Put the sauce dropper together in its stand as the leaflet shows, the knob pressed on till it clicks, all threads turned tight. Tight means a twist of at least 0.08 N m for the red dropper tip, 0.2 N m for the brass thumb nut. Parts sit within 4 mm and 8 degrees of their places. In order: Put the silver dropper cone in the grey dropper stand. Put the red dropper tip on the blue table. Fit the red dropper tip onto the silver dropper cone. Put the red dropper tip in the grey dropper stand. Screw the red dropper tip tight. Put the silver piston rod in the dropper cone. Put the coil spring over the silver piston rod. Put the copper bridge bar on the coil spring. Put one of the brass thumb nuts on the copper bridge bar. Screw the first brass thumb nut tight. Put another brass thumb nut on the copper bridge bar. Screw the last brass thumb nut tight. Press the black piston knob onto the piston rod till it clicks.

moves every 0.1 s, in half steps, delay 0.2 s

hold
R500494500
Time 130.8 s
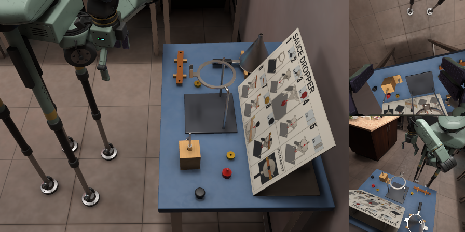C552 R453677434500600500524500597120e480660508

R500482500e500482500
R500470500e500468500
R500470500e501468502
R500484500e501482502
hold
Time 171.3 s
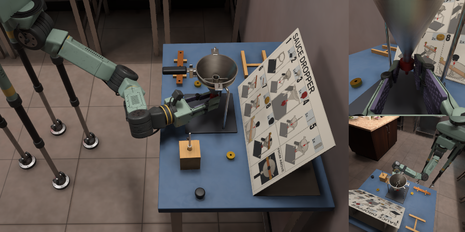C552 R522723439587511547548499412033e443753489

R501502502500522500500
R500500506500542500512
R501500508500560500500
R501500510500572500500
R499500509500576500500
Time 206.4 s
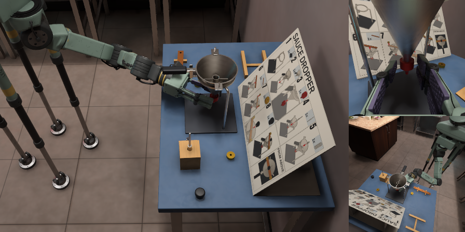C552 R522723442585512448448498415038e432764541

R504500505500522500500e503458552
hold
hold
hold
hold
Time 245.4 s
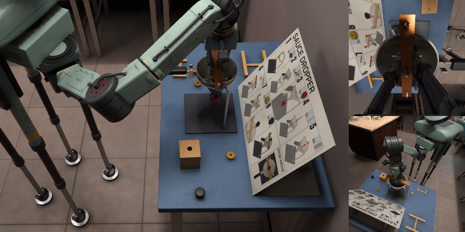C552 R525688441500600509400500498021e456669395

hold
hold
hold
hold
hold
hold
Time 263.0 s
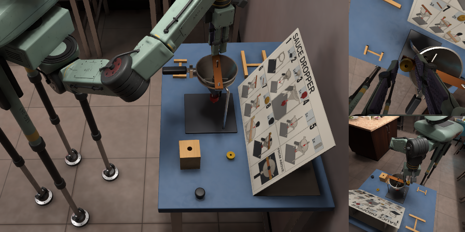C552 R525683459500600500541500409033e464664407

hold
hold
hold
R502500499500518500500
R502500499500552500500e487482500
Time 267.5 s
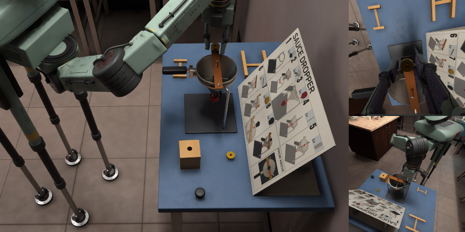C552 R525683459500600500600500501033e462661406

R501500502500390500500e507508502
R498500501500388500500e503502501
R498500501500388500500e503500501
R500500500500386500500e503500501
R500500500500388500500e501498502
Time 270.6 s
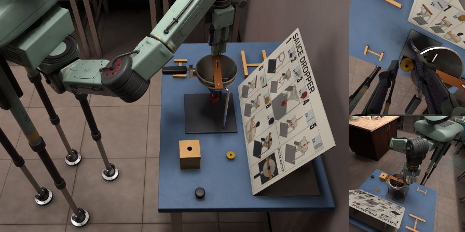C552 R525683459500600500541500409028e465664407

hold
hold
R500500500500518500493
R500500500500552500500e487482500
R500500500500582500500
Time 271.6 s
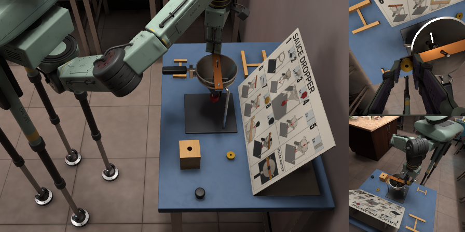C552 R525683460500600500449500414023e460658407

R501500497500610500500e500500500
R499500498500612500500e500502500
R499500498498612501500e501502502
R499500498498612501500e504504501
R499500496501610502500
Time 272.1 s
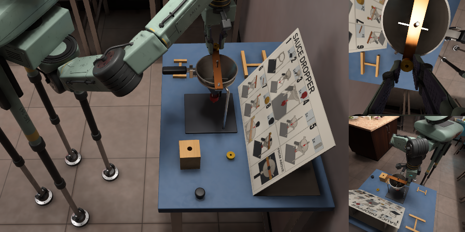C552 R525683460501600500400501501023e461659407

R499500496501612502500e498498501
R497500497499612503500e498498501
R497500497499612503500e504504501
R497500497501612502500e502504499
R497502499501614502500e500502500
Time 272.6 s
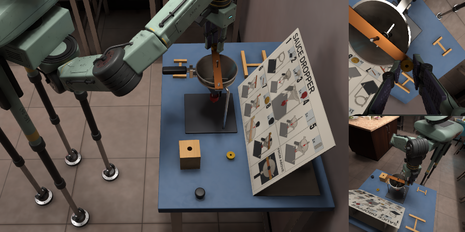C552 R525683460501600500449500586023e461659407

R497502499501610502500e498498501
R497502499501612502500e500498500
R496502499501610502500e504504499
R496502499501610502500e502500499
R496502501501612502500e504504499
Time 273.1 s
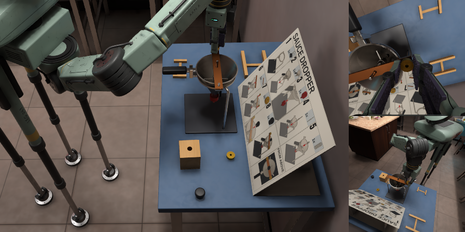C552 R525683459501600500548500588023e460658407

R498502501501610502500
R498502501501610502500e500500500
R498502501500612500500
R498502501500602500500
R498502501500584500500e494492502
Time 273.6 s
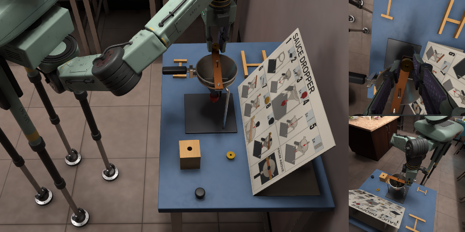C552 R525684459500600500600500502023e460657407

R499502503500558500500
hold
R501500502501504502500
hold
R501500502500500500500
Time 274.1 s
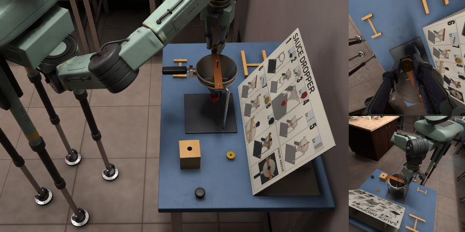C552 R525684459500600500592500460023e458656408

hold
hold
R501500502500498500510
hold
hold
R499500498
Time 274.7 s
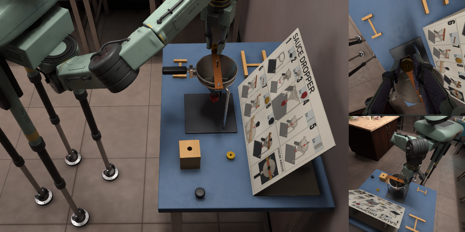C552 R525684460500600500592500460030e459656408

R499500498500482500500
R500500500500450500500
R500502500500418500500
R500502500500400500500
R500500500500392500500e523532499
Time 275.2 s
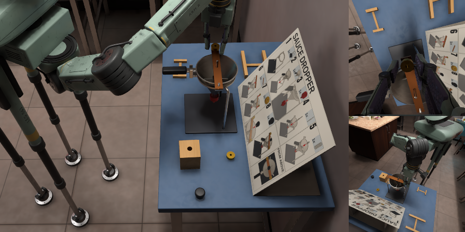C552 R525684459500600500600500492033e461660407

R500500500500392500500e515518501
R500500500500390500500e506506500
R498500501500388500500e503500501
R498500501500390500500e501500502
R500500500500388500500e501500502
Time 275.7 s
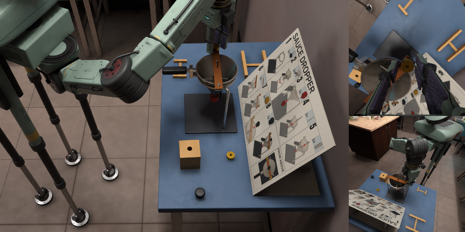C552 R525684459500600500558500581033e464664406

R502500499500388500500e501498502
R500500500500388500500e500498500
R500500500500390500500e500498500
R500500500500386500500e500500500
R500500500499386498500e500500500
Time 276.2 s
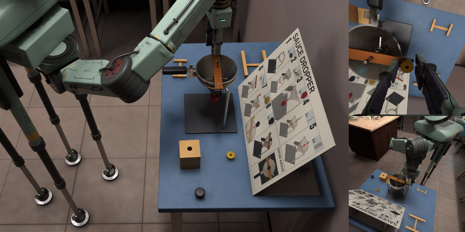C552 R524684459500600500460500592033e464664406

R500500500499388498500e500500500
R500500500500388500500e500500500
R500500500500390500500e500498500
R500500500500390500500e500500500
R500500500500390500500e500500500
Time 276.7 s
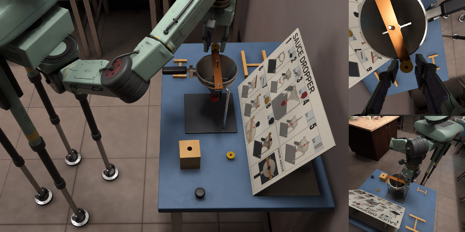C552 R525684459500600500401500511033e464664406

R500500500500390500500e500500500
R500500500500390500500e500500500
R500500500500390500500e500500500
R500500500500390500500e498500501
R500500500500388500500e498500501
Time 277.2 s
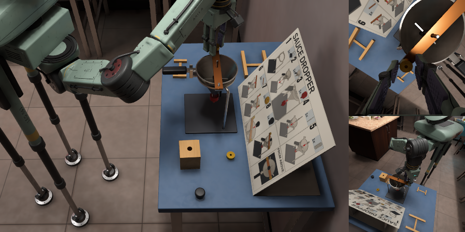C552 R524684459500600500439500421033e465664406

R500500500500388500500e500500500
R500500500500396500500e499500498
R500500500500416500500e499500498
R500500500500444500500
R500500500500474500500e498500501
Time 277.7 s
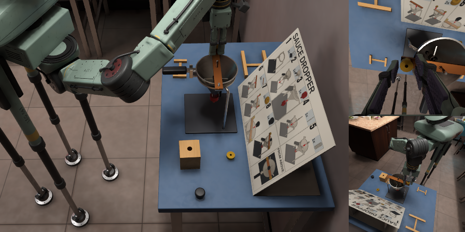C552 R524684459500600500530500404033e465664406

hold
hold
hold
R500500500500500500484
hold
hold
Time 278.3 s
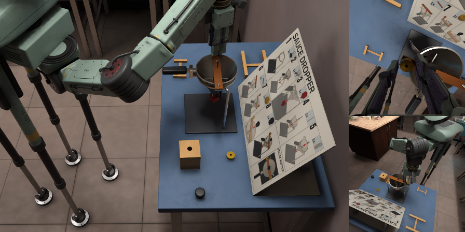C552 R524684459500600500540500409033e464664407

hold
hold
hold
R502500499500520500500
R502500499500552500500e489486499
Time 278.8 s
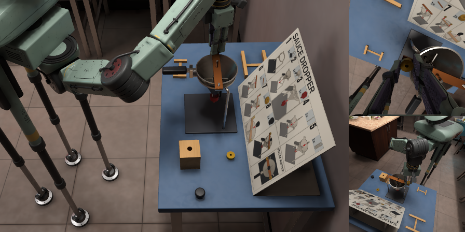C552 R524684459500600500541500409023e464664407

R502500499499580498500
R502500499499602498500e475468502
R502500499500610500500e486480503
R501500497500612500500
R501500497498612501500e498496501
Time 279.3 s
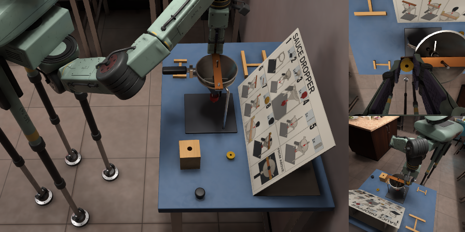C552 R524684460500600500478500402023e461659407

R501500497498614501500
R501500497498614501500e500502500
R501500496498614501500e504506499
R501500496498614501500e502504499
R499500496498612501500e496496501
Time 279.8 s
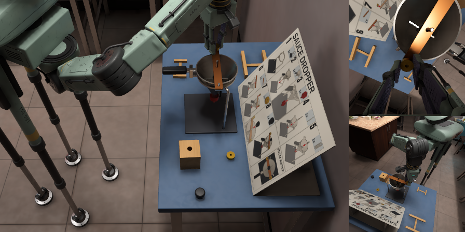C552 R525684460500600501405500469023e461659407

R499500496498614501500e496496501
R499500496498614501500e502502499
R496500495499614503500
R496500495501612502500e502502499
R497500497501614502500e502506499
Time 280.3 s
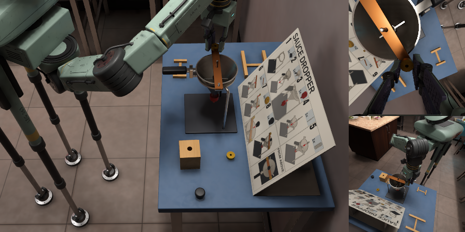C552 R525684460501600500425500566023e460658407

R497500497499612503500e503502501
R497500497499614503500e498496501
R497500497498612501500e498496501
R496500499498610501500e503502501
R496500499500614500500e500500500
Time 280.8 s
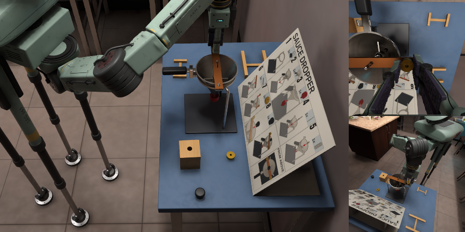C552 R525684459500600500518500598023e460659407

R497500499501614502500e502502499
R498500501501614502500
R498500501500614500500e501498502
R498500501500612500500
R498500501501602502500
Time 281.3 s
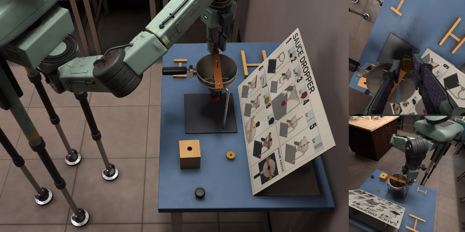C552 R525684459500600500594500534023e460658407

R501498502500584500500e493488504
R501498502500558500500
R501498502500526500500
hold
hold
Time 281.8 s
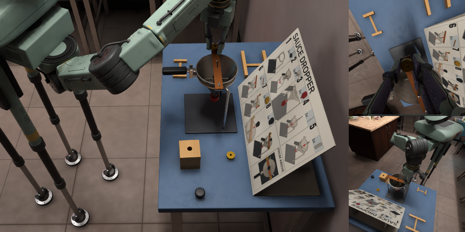C552 R524684459500600500592500460023e458656407

R501498502500498500510
hold
hold
hold
R499502498500494500500
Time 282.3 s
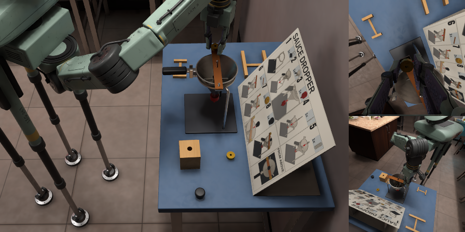C552 R525684460500600500591500460033e458656408

R499502498500466500500
R500500500500434500500
R501500502500408500500
R500500500500396500500e525532498
R500500500498388501500e521526499
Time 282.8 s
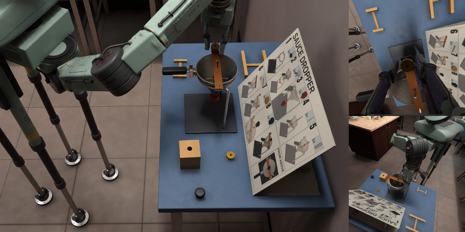C552 R525684459500600500600500492033e462661406

R500500500498388501500e511514501
R500502500500388500500e504504501
R500500500500388500500e500500500
R500500500500386500500e501498502
R500500500500388500500e501500502
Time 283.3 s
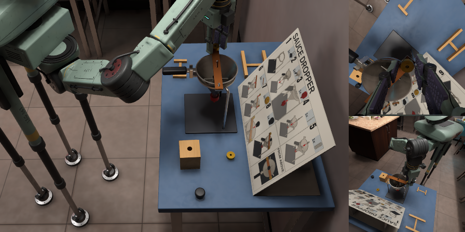C552 R525684459500600500559500581033e464664406

R500500500500390500500e500500500
R500500500500388500500e500498500
R500500500500388500500e500498500
R500500500500390500500e500500500
R500500500500388500500e500500500
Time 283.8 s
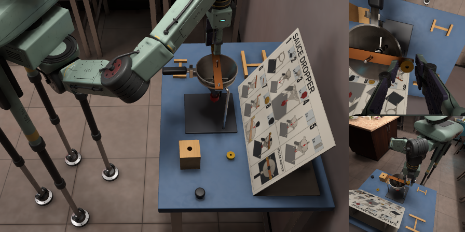C552 R525684459500600500459500591033e464664406

R500500500500388500500e500500500
R500500500500390500500e500500500
R500500500500388500500e500500500
R500500500500390500500e498500501
R500500500500390500500e498500501
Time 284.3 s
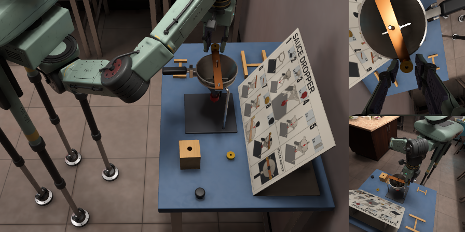C552 R524684459500600500401500511033e464664406

R500500500500388500500e500500500
R500500500500388500500e499500498
R500500500500388500500e499500498
R500500500500390500500e497500499
R500500500500386500500e498500501
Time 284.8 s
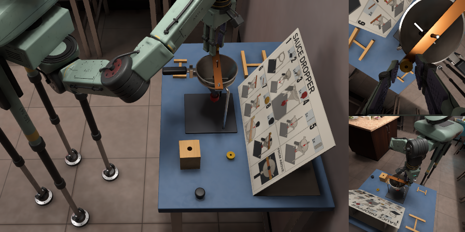C552 R524684459500600500439500421033e464664406

R500500500500390500500e500500500
R500500500500406500500e499500498
R500500500502426499500e499500498
R500500500500458500500
hold
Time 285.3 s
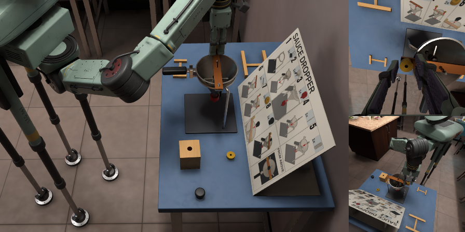C552 R524684459500600500530500405033e464664406

hold
hold
R500500500500500500480
hold
hold
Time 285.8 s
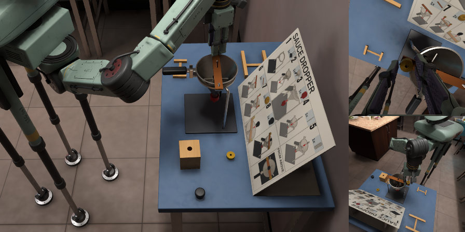C552 R524684459500600500541500409033e464664406

hold
hold
hold
hold
hold
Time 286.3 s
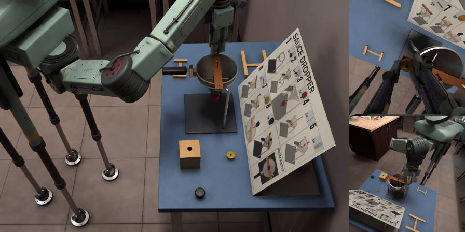C552 R524684459500600500541500409023e465664406

R500500500500518500500
R500500500500550500500e487484500
R500500500500580500500
R500500500500598500500e477470501
R500500500500608500500e485482501
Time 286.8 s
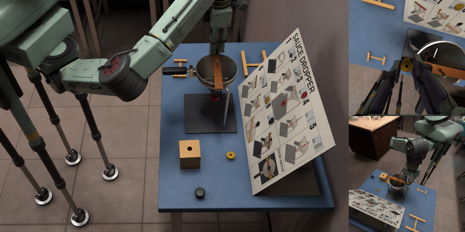C552 R524684460500600500509500400023e463662407

R499500498500610500500
R499500498498610501500e498498501
R499500498498610501500
R499500498498610501500e503502501
R499500498498614501500e504504501
